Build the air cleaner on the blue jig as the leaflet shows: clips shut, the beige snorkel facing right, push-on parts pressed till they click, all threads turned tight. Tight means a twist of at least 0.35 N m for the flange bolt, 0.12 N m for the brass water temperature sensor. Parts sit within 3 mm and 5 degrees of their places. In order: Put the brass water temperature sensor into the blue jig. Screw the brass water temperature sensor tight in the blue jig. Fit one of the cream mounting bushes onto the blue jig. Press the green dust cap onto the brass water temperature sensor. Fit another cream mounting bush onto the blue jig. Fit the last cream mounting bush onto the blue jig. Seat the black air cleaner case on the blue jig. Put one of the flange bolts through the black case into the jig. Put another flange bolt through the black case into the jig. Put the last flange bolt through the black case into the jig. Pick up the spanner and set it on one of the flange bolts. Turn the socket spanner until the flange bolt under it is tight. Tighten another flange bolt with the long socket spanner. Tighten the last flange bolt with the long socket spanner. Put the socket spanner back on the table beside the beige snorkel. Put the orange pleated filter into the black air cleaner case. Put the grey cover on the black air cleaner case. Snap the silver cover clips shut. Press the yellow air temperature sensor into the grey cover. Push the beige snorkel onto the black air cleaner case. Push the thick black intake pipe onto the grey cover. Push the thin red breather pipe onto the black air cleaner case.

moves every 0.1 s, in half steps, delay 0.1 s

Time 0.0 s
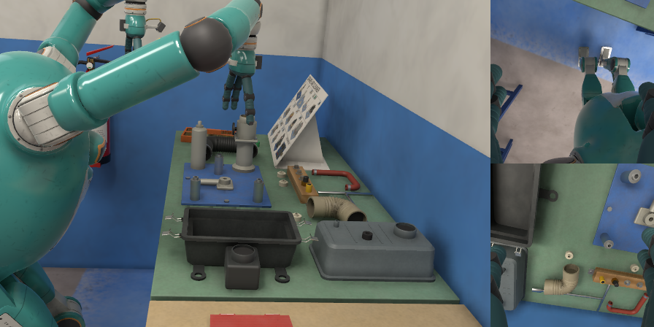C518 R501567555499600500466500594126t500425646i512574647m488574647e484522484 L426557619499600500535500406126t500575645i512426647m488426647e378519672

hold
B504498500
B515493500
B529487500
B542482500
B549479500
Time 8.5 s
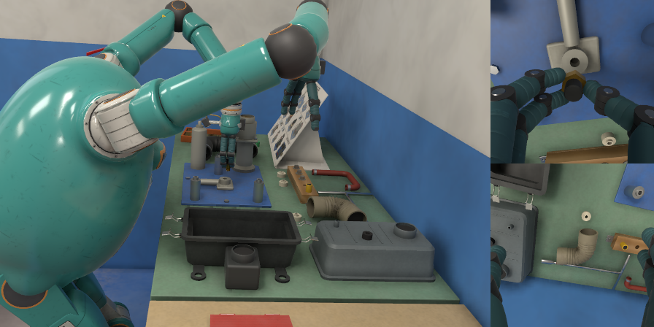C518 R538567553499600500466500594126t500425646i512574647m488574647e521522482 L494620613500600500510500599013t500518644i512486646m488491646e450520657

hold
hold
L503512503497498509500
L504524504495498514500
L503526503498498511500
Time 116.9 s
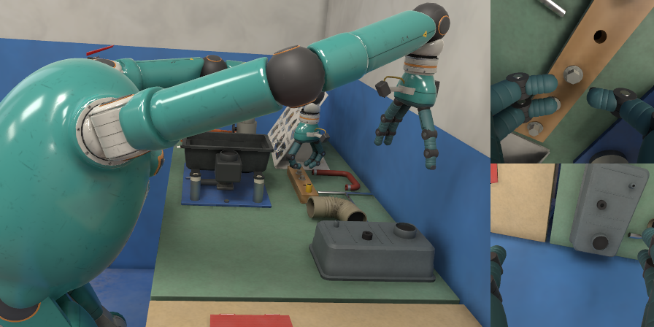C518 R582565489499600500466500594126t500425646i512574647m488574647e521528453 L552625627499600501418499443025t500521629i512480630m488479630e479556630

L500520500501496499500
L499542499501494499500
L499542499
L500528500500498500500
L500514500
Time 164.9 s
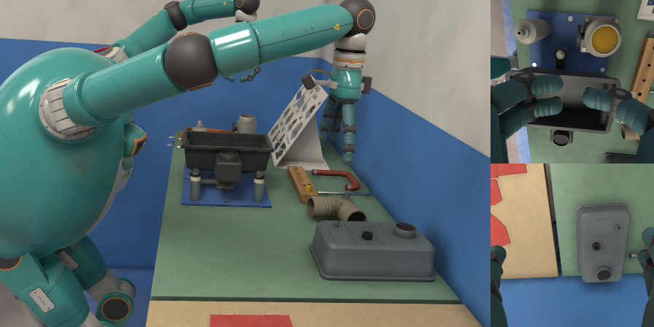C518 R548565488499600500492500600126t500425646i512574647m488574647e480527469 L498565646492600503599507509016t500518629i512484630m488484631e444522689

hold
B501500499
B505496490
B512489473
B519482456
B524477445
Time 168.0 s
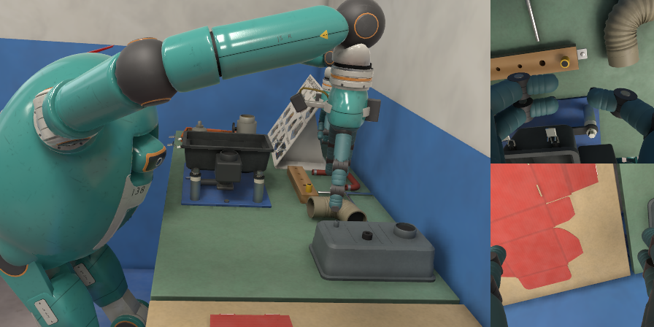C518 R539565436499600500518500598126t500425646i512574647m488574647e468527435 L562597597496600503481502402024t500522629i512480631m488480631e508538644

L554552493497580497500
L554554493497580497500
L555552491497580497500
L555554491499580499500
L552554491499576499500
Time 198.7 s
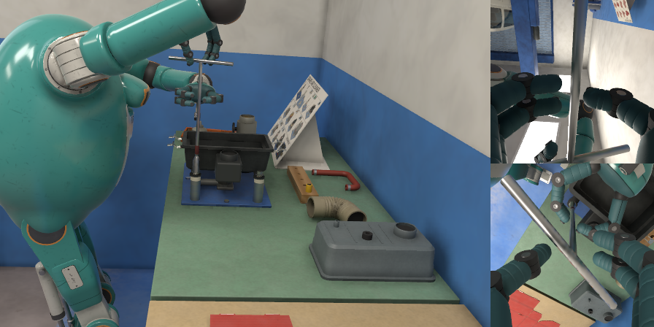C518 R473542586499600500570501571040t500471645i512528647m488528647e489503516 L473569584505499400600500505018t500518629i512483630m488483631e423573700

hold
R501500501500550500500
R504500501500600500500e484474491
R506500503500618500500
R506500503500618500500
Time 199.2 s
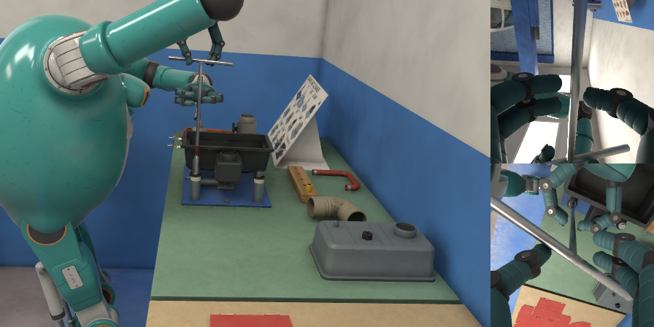C518 R474542586499600500591501541040t500471645i512528647m488528647e487500515 L473569584505499400600500505018t500518629i512483630m488483631e423573700

R506500500500618500500e481472491
R507500498500618500500 L500500500
R506500497500618500500
R504500496501620499500e477472489
R503500494501620499500
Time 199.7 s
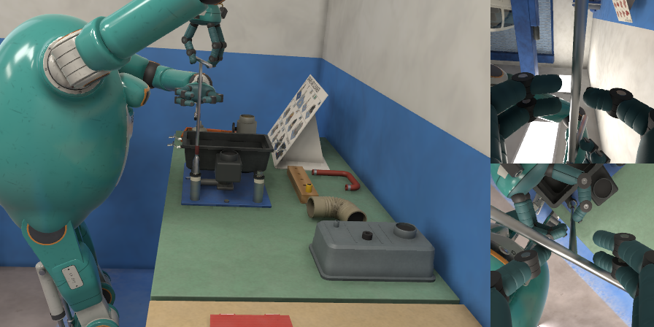C518 R475542586499600500584501445040t500471645i512528647m488528647e482493512 L473569584505499400600500505018t500518629i512483630m488483631e423573700

R501498493500622500500e474470489
R503500494499620501500
R500500494500618500500
R498500493500620500500t500501500e473472491
R497500494500620500500
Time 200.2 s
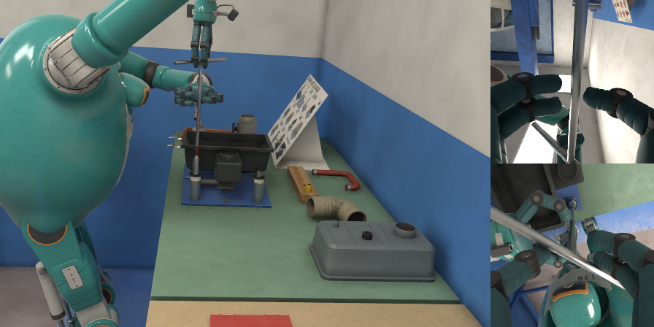C518 R476542584499600500476500403040t500471645i512528647m488528647e476486510 L473569584505499400600500505018t500518629i512483630m488483631e423573699

R496500496500620500500m500499499
R497500497500604500500
R500490500500520500500e492490500
R503482503500430500500e509506503
R503480503500390500500e520518502
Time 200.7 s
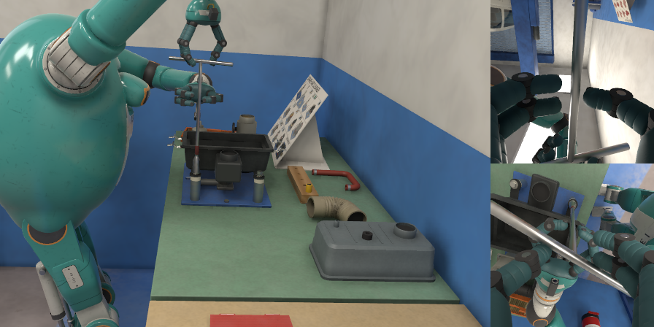C518 R475541583499600501413500451039t500471645i512528647m488528646e471480509 L473569584505499400600500505018t500518629i512483630m488483631e423573699

R504478504500384500500m500501501e521520504 Le501500501
R503480506500380500500e520520508
R499482507500380500500
R499490507500380500500
R500504506500382500500
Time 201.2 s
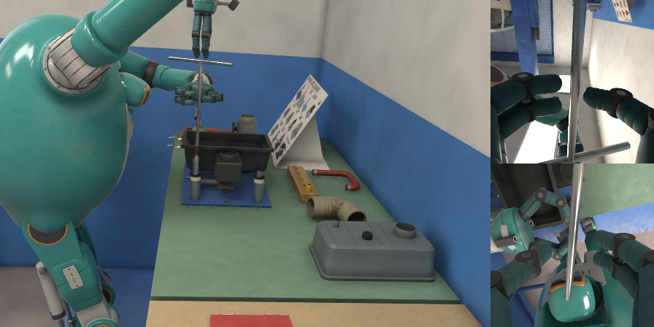C518 R476535585499600501502501400040t500471645i512528647m488528647e476485510 L473568584505499400600499505018t500518629i512483630m488483631e422573699

R497500506500380500500e523524511
R496498504500380500500
R494500503500382500500e520524511
R494498503501384499500
R494500500500384500500
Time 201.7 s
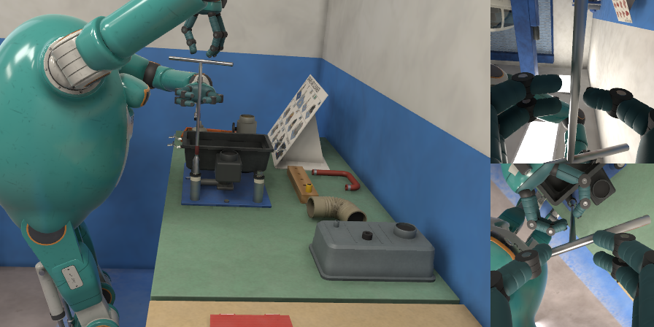C518 R475536586499600500586501449040t500471645i512528647m488528647e483493514 L473569584505499400600500505018t500518629i512483630m488483631e423573700

R494504500500382500500e520528511
R494508500500380500500
R494514497500388500500e519532509
R497526497500432500500e513526501
R499536499500474500500
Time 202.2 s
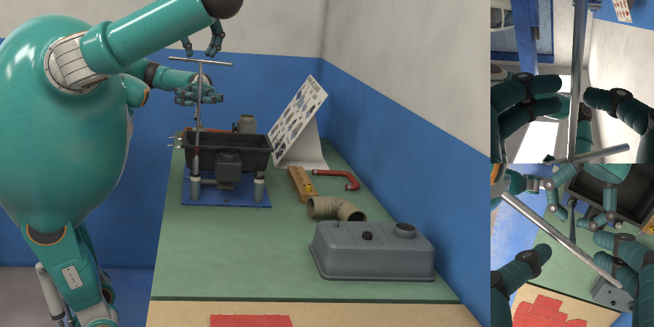C518 R474537586499600501579500561040t500471645i512528647m488528647e488501516 L473569584505499400600500505018t500518629i512483630m488483631e423573700

R500528500
hold
hold
hold
R501500501500552500500
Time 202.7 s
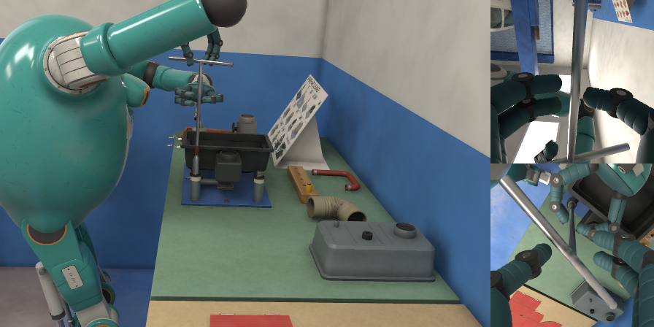C518 R474542586499600501572500570040t500471645i512528647m488528647e489504516 L473569584505499400600500505018t500518629i512483630m488483631e423573700

R504500501500600500500e486474492
R506500503500618500500
R507500501500618500500e481470491
R506500500500620500500t500499500m500499500
R506500497500620500500
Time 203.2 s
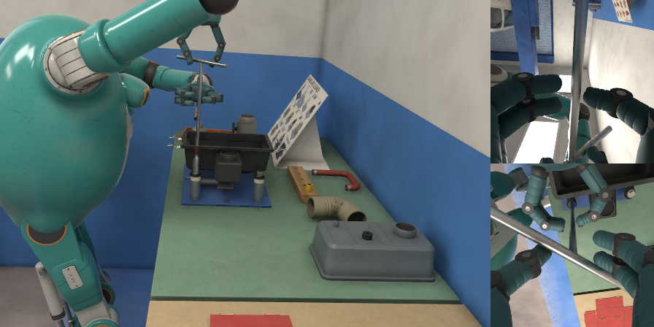C518 R475542586500600500599500485040t500471645i512528647m488529647e486498514 L473569584505499400600500505018t500518629i512483630m488483631e423573700

R506500497500620500500e480472489
R504498496500620500500
R503498494500620500500m500499499
R503500494500620500500e476472488
R501500493500620500500t500501500
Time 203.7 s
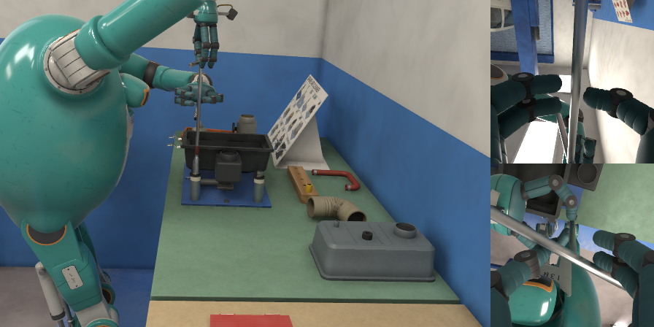C518 R476542585499600500529500404041t500470645i512528647m488528647e481491511 L473569584505499400600500505018t500518629i512483630m488483631e423573700

R500500494501618499500
R498502496500620500500e479476494
R497500494500620500500
R496500496500620500500e472470495
R494498497500604500500
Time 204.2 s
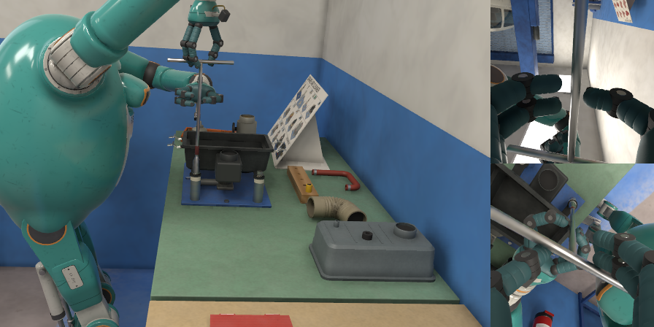C518 R476542583499600500426500433040t500471645i512528647m488528646e474484509 L473569584505499400600500505018t500518629i512483630m488483631e423573699

R499490499500520500500
R504482501500430500500m500500501
R507480504500390500500e519518504
R504480504500380500500
R500480506500382500500
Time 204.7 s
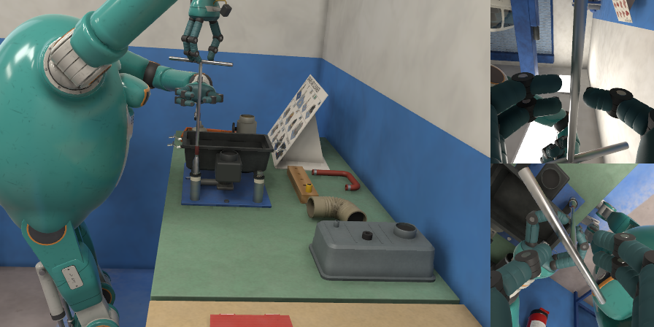C518 R476539584499600501446500416040t500471645i512528647m488528647e474483509 L473569584505499400600500505018t500518629i512483630m488483631e423573700

R500484506499380499500
R500490506499380499500e520520514
R499498507500380500500e519520512
R497500506500382500500
R496500504500382500500
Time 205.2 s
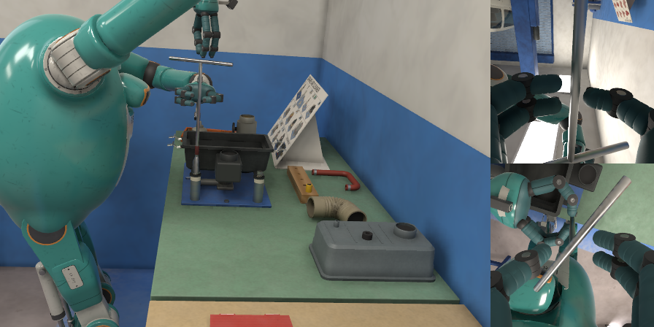C518 R476536585500600500553500415040t500471645i512528647m488528647e480489512 L473569584505499400600500505018t500518629i512483630m488483631e423573700

R494500503500382500500e520526511
R494500503500382500500
R493500502500382500500e517524511
R494502500500380500500
R496506499500382500500
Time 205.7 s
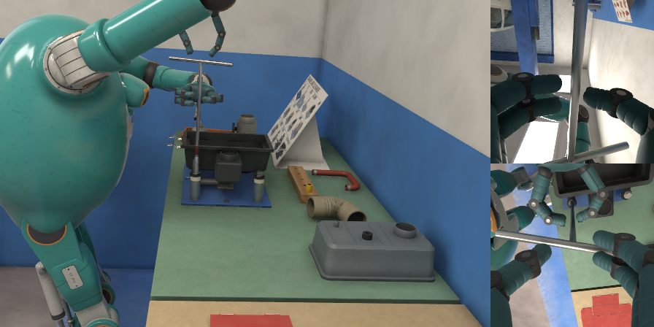C518 R474536586500600501599500510040t500471645i512528647m488528647e485497515 L473569584505499400600500505018t500518629i512483630m488483631e423573699

R494514497500390500500e517530508
R497528497499432499500e507514498
R499536499500476500500e498500490
R500526500e497498492
R500508500500500500500
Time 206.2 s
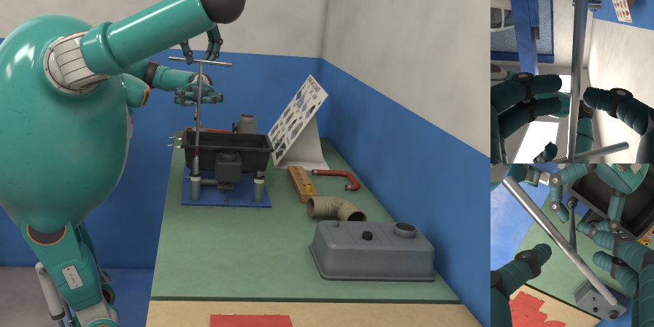C518 R473542586499600500574500568040t500471645i512528647m488528647e489502515 L473569584505499400600500505018t500518629i512483630m488483631e423573700

hold
R500502500
hold
hold
R503500503500550500500
R506500503500600500500
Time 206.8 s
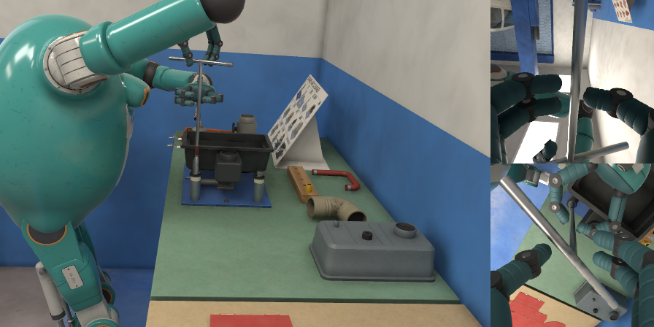C518 R473542586500600500574500568040t500471645i512528647m488528647e488502515 L473569584505499400600500505018t500518629i512483630m488483631e423573699

R506500503500618500500e481468491
R506500500500618500500
R504498498500620500500m500500499
R506498497500620500500e478472488
R506500497500620500500
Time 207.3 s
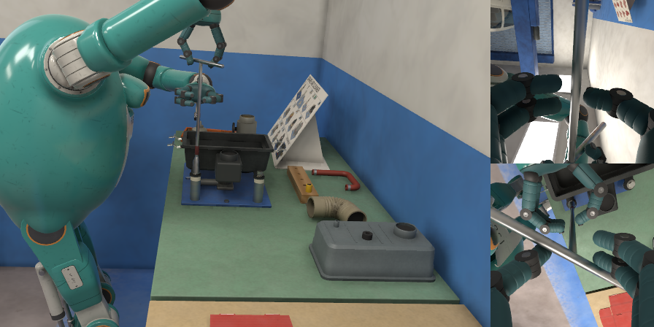C518 R475542586500600500596500471040t500471645i512528647m488528647e484495513 L473569584505499400600500505018t500518629i512483630m488483631e423573700

R504500496500618500500
R504502496500620500500e477472489
R503500494501620499500
R501498493501620499500m500499500
R498500493500620500500e476474491
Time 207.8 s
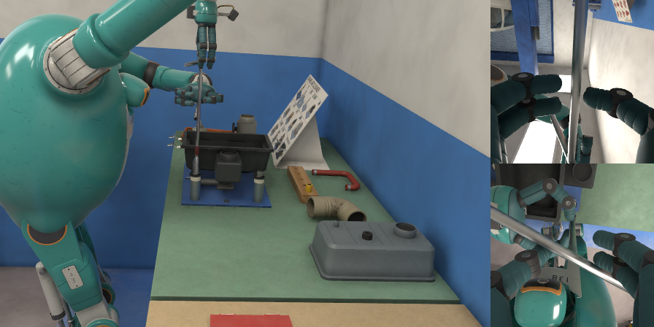C518 R476542585500600500515500401040t500471645i512528647m488528646e478488510 L473569584505499400600500505018t500518629i512483630m488483631e423573699

R497500494500618500500
R497500494500620500500
R496500496500620500500e473472497
R497498497500604500500
R500490500500520500500
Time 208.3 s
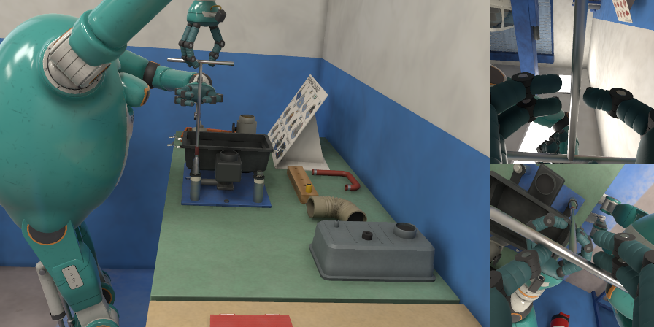C518 R475543583500600500424500434040t500471645i512528647m488528646e471481509 L473569584505499400600500505018t500518629i512483630m488483631e423573699

R503482503500432500500
R504480504500388500500e518518501
R504482504500382500500e519518507
R503480506500382500500e519518507
R500484506500382500500
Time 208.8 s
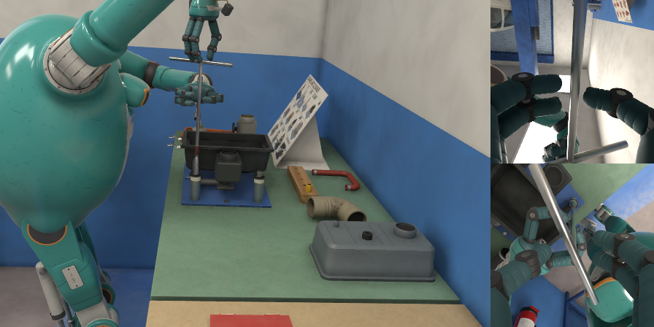C518 R476539584500600501445500417040t500471645i512528647m488528646e474483509 L473569584505499400600500505018t500518629i512483630m488483631e423573699

R499490507500382500500
R500498506499380499500
R497500506499380499500e522522512
R496500504500382500500
R494500503500382500500
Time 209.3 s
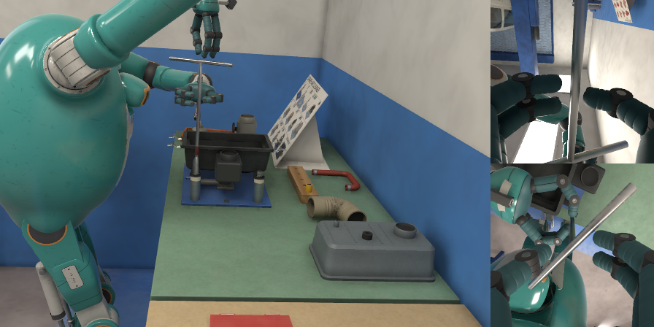C518 R476536585500600500560500420040t500471645i512528647m488528646e480489512 L473569584505499400600500505018t500518629i512483630m488483631e423573700

R493498502500380500500e519524512
R493502502500382500500
R494502500500382500500e517526511
R496506499500380500500
R496512499500388500500
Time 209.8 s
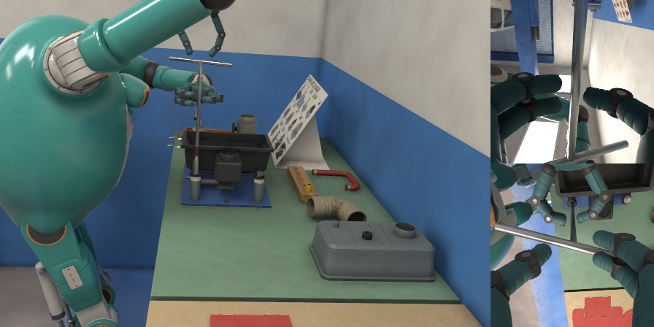C518 R474536586500600501600500507040t500471645i512528647m488528646e485497515 L473569584505499400600500505018t500518629i512483630m488483631e423573700

R499530499499430501500e516528504
R499538499
R499526499500496500500
hold
hold
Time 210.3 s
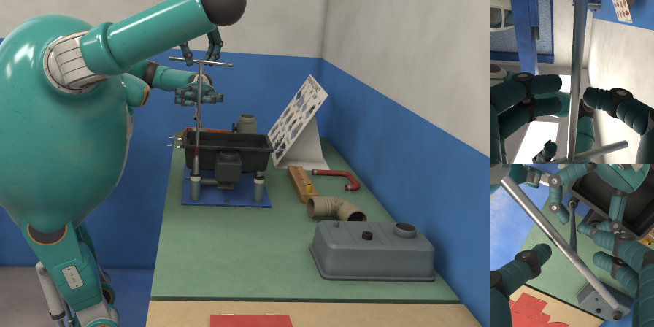C518 R473542586499600500575501566040t500471645i512528647m488528646e489503515 L473569584505499400600500505018t500518629i512483630m488483631e423573699

R503500503500552500500
R504500504500600500500
R506500503500618500500e481468491
R506500500500620500500
R506500497500620500500
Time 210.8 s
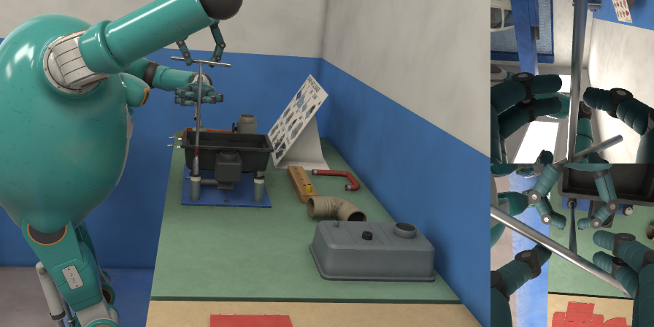C518 R474543586499600500597501524040t500471645i512528647m488528646e487499514 L473569584505499400600500505018t500518629i512483630m488483631e423573699

R506500497500618500500e480472489
R506500497500618500500
R504498496500620500500
R504500496500620500500e479472491
R503500494500620500500
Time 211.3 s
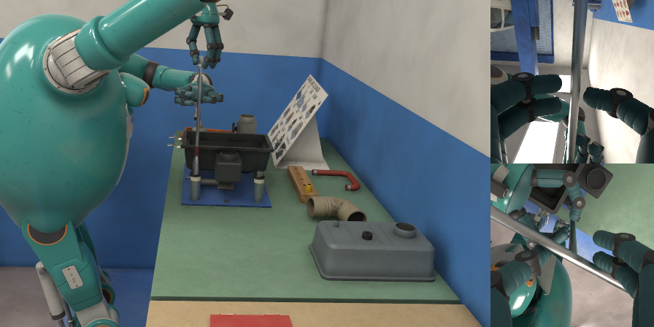C518 R476543585499600500555501416040t500471645i512528647m488528646e482492512 L473569584505499400600500505018t500518629i512483630m488483631e423573699

R500500494500620500500m500500501
R498500493500620500500e474472492
R497500494500620500500
R497500494500618500500
R496500496500618500500e473472497
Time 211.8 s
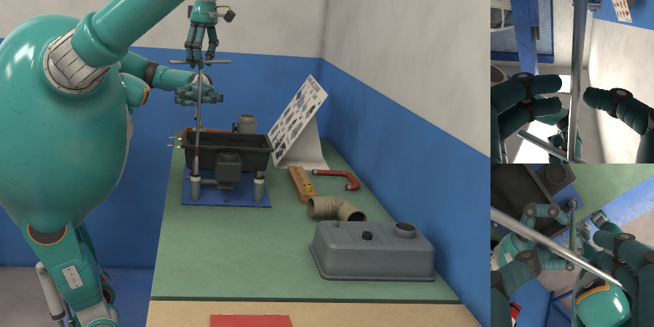C518 R476543584499600500448500415040t500471645i512528647m488529647e475485509 L473569584505499400600500505018t500518629i512483630m488483631e423573699

R497498497500604500500m500499499
R500490500500520500500
R504484501500432500500
R506480503500390500500e519518504
R504480504500380500500e519518507
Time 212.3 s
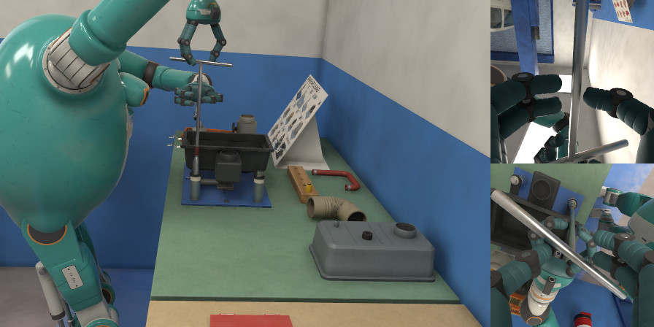C518 R475541583499600500413500450039t500471645i512528647m488527647e473482509 L473569584505499400600500505018t500518629i512483630m488483631e423573699

R500480506500382500500e519518507
R499482507500382500500
R500490506500380500500
R500498506500382500500
R497500506500382500500e520522511
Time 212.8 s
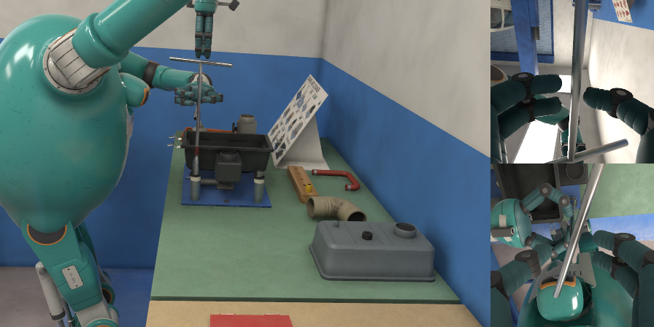C518 R476536585499600500517500401039t500471645i512528647m488527646e478488511 L473569584505499400600500505018t500518629i512483630m488483631e423573699

R496500504500382500500
R496500504500382500500
R494500503501380499500e519524512
R494502503500380500500
R494502500500382500500
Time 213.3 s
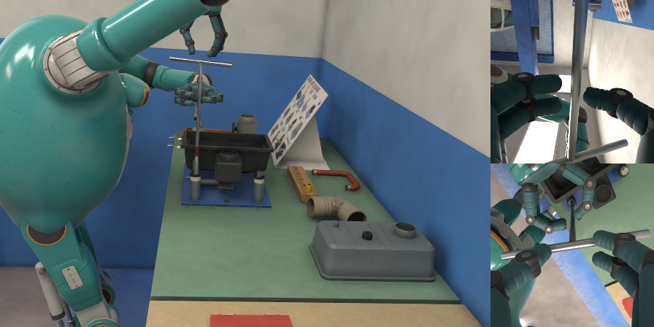C518 R475536586499600500592501461039t500471645i512528647m488527646e484495514 L473569584505499400600500505018t500518629i512483630m488483631e423573700

R493506499500382500500e519530509
R494514497500390500500
R496526499500432500500e507516498
R500536500e498500490
R500524500500496500500e495494490
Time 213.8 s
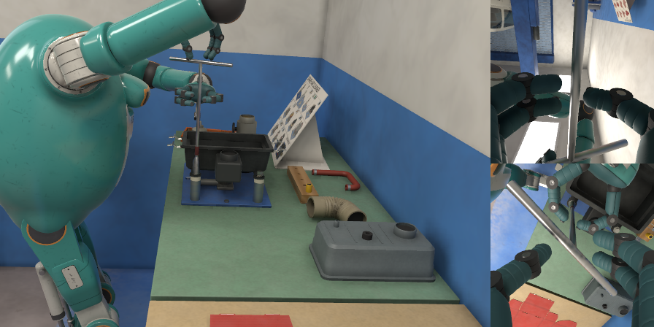C518 R474538586500600501580500560039t500471645i512528647m488527646e489502516 L473569584505499400600500505018t500518629i512483630m488483631e423573700

R500512500
hold
hold
R503500500500550500500
R506500503500600500500
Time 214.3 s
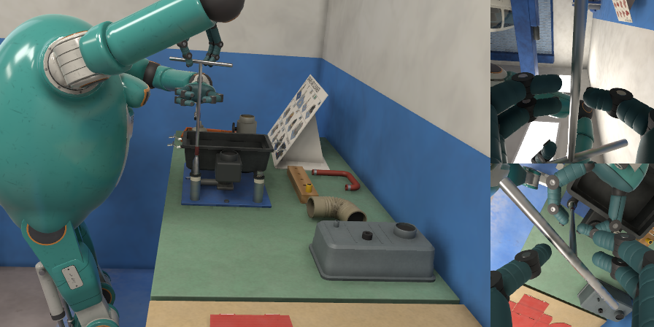C518 R473543586499600500577500564039t500471645i512528647m488527646e488502515 L473569584505499400600500505018t500518629i512483630m488483631e423573700

R506498503500618500500e480468492
R506500500500620500500
R507500498500620500500
R506500497500620500500e480472489
R506500497500620500500
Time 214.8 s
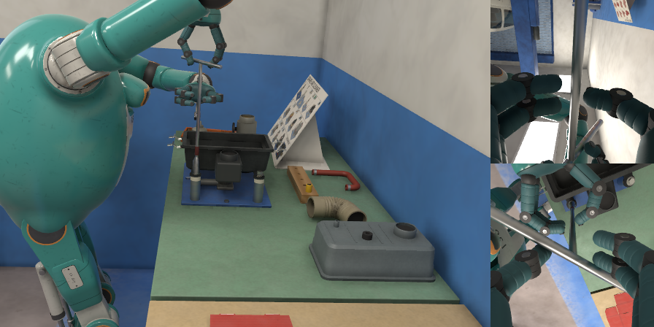C518 R475543586499600500594501466040t500471645i512528647m488528646e484495513 L473569584505499400600500505018t500518629i512483630m488483631e423573699

R504500496500620500500m500501500
R503500494500620500500e476472488
R501500493500620500500
R500498494501620499500
R500502494500620500500e474472492
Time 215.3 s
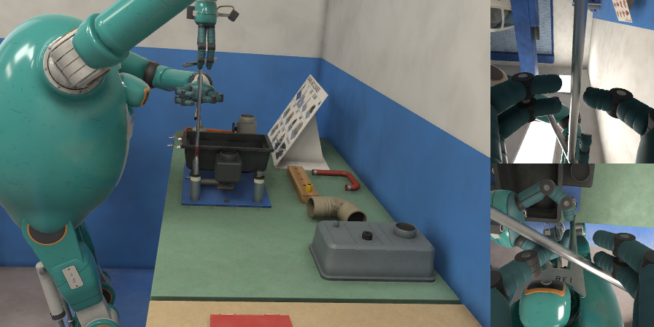C518 R476543585499600500510500401040t500471645i512528647m488529646e478487510 L473569584505499400600500505018t500518629i512483630m488483631e423573699

R497500494500620500500m500499500
R496500496500620500500
R496500496500618500500
R496498496500602500500e477476501
R500490500500522500500
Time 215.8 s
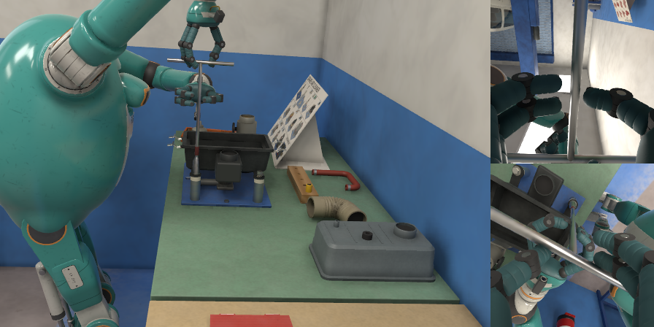C518 R475543583499600500415500447040t500471645i512528647m488529647e471481509 L473569584505499400600500505018t500518629i512483630m488483631e423573699

R503482503500432500500m500499500
R506482503500388500500e518518501
R506480503500382500500
R503480506500382500500
R502482507500382500500
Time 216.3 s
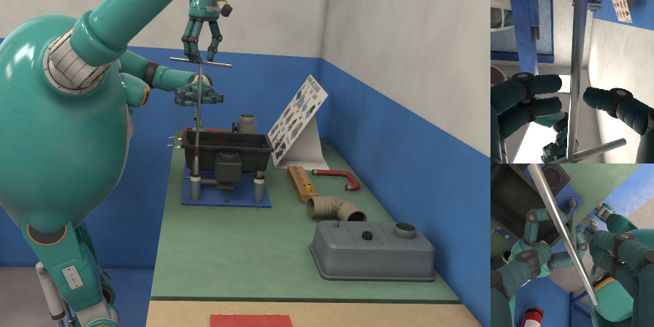C518 R476539584499600501450500413040t500471645i512528647m488528647e473483509 L473569584505499400600500505018t500518629i512483630m488483631e423573699

R500490506500380500500e520520511
R499498507499380499500e520520511
R496500507500380500500
R496502504500382500500e523526511
R496500502500382500500
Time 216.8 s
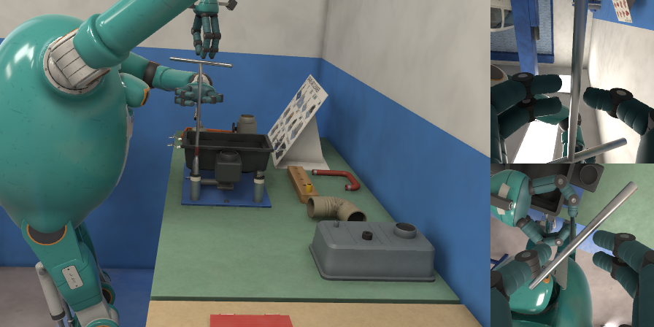C518 R476536586499600500556501417040t500471645i512528647m488528647e480489512 L473569584505499400600500505018t500518629i512483630m488483631e423573700

R494500503500382500500e519524509
R494500503500382500500
R493500502500380500500
R494508500500380500500e521532509
R494514497500388500500e517528505
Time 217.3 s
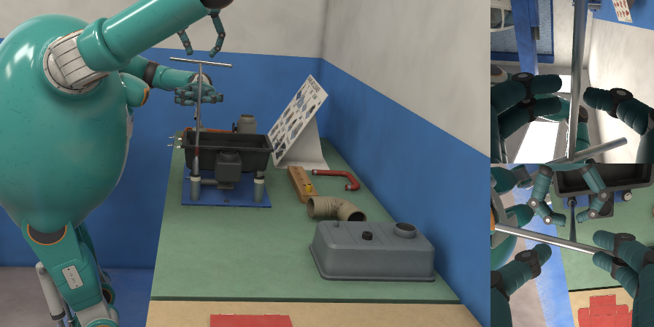C518 R474536586499600500599500513040t500471645i512528647m488528647e485497515 L473569584505499400600500505018t500518629i512483630m488483631e423573699

R497526497500432500500
R499536499500476500500
R500526500
R500510500
hold
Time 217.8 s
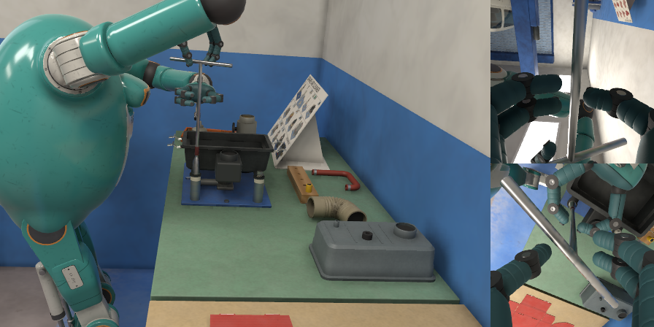C518 R473543586499600500578500562040t500471645i512528647m488528647e489503515 L473569584505499400600500505018t500518629i512483630m488483631e423573699

R500500500
R501498501500510500500
R503500503500550500500
R504500501500594500500e486476492
R506500500500616500500
